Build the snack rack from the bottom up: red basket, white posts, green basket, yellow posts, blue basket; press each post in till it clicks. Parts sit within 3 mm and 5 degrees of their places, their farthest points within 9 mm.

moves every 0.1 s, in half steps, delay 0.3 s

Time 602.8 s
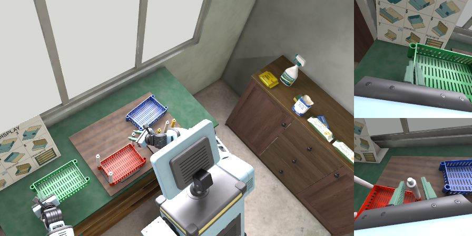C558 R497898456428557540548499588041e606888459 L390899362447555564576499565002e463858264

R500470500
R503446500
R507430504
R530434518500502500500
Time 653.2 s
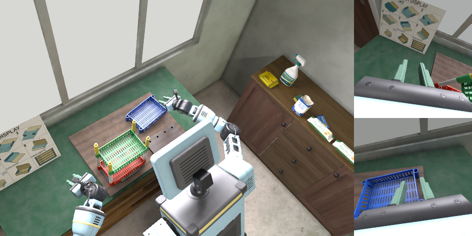C558 R540910532438556555566500575035e642882465 L429876377433557547557500582030e458855275

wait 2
R491512508
R480524517
R473540522
R473548522
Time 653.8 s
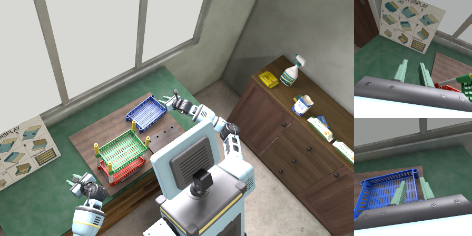C558 R540910532438556555566500575035e640883465 L429876377433557547557500582030e458855275

R483552514
R492550506
R499542502
R500532500
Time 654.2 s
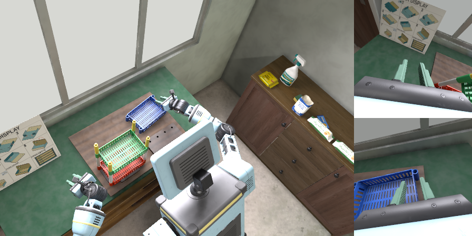C558 R534918536438556555566500575035e634885464 L428876377433557547557500582030e458855275

R502518501
R500508500
hold
hold
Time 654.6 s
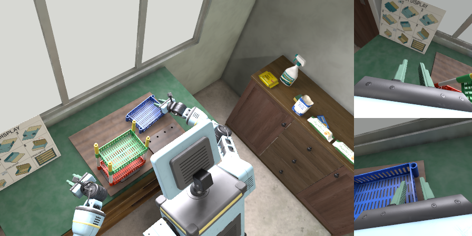C558 R533927537438556555566500575035e630889463 L429876377433557547557500582030e458855275

hold
R500500500500500500464
hold
hold
hold
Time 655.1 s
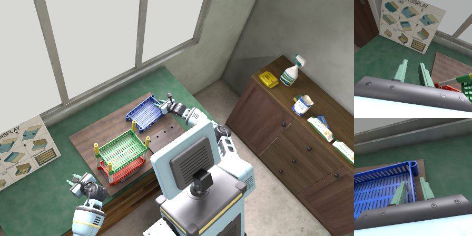C558 R533928537438556555566500575035e630889463 L429876377433557547557500582030e458855275

hold
hold
hold
hold
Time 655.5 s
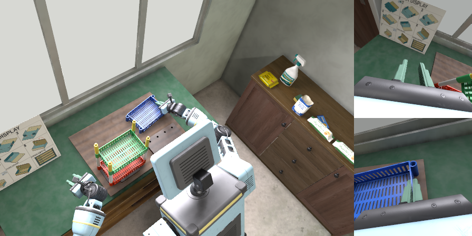C558 R533928537438556555566500575002e630889462 L428876377433557547557500582030e458855275

R500486500
R500466500
R500440497
R499420492
R496406486e514462515
R493400481e511460515
